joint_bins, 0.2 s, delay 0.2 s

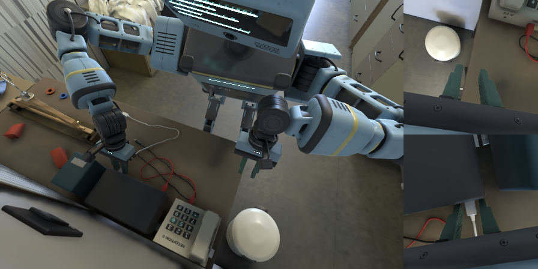R joints -10 133 34 117 -91 52 -113, 540 -303 40, 34 -4 -94, -10 -100 1, 27. L joints 143 37 -88 126 -90 90 -97, 455 118 133, 33 -3 -94, -9 -100 0, 27. Torso joints 285. Base. Camera 675 51 669, -49 -16 -86, -30 95 -1

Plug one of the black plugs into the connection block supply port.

135 131 128 130 133 136 147 62 128 128 128 128 128 128 128 62 128 128 128 128
